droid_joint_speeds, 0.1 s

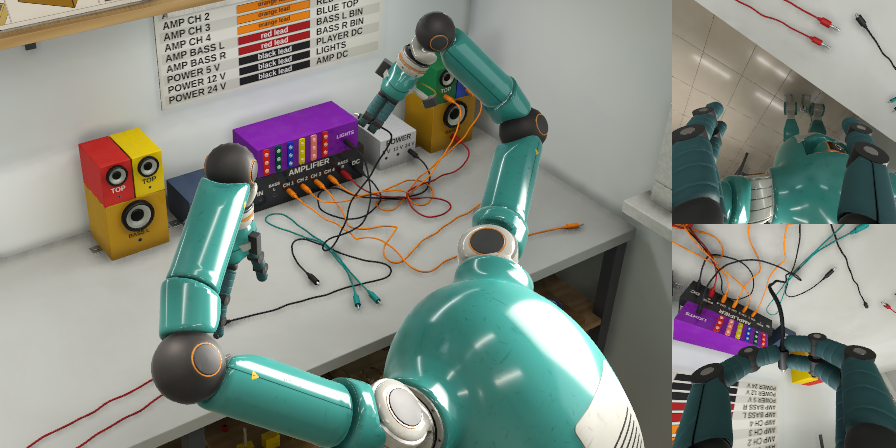R joints 119 111 -31 106 114 -108 -64, 410 -382 293, 49 11 -86, -21 98 1, 4, tips 0 -12 130, 12 8 130, -12 9 132. L joints 157 74 -73 105 -47 113 -14, 372 167 258, 0 0 -100, 0 -100 0, 126, tips 0 75 145, 12 -74 147, -12 -74 147. Torso joints 324. Base. Camera -299 1208 1231, 36 -75 -56, -89 -45 2

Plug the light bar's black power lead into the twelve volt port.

[0.37, 0.52, -0.47, -0.16, -0.13, -0.16, -0.06, 1.00, 0.000, 0.000, 0.000, 0.000, 0.000, 0.000, 0.000, 0.000, 0.000, -0.01, 0.00, 0.00, -0.01, -0.01, 0.00, -0.01, 0.00, 0.000, 0.000, 0.000, 0.000, 0.000, 0.000, 0.000, 0.000, 0.000, 0.000, 0.000, 0.000, 0.00]
